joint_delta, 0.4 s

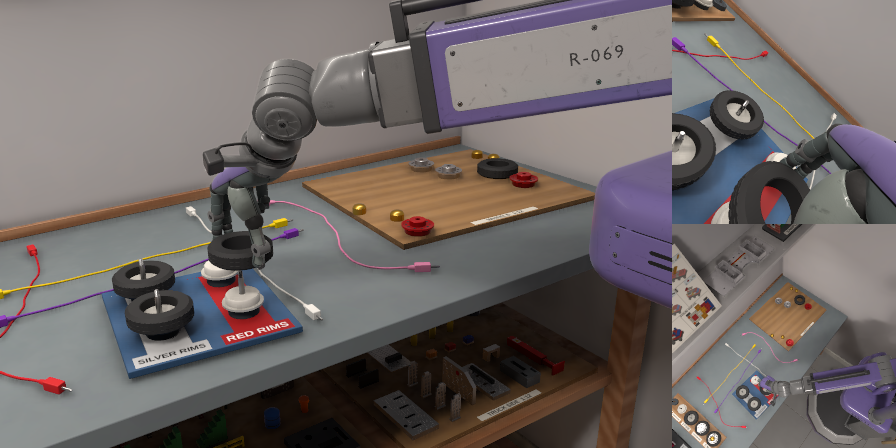R joints -42 80 23 -29 -54 52, 528 352 105, 0 0 -100, 100 3 0, 76, tips 15 2 122, 24 94 122, 6 93 123, -8 29 64, -17 31 58. Torso joints 714. Base. Camera -196 693 447, 77 -52 -37, -57 -82 -3

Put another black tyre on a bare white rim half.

R494499501501499506485t500506500i499497501m500496500r499500500l501500503 B500500500
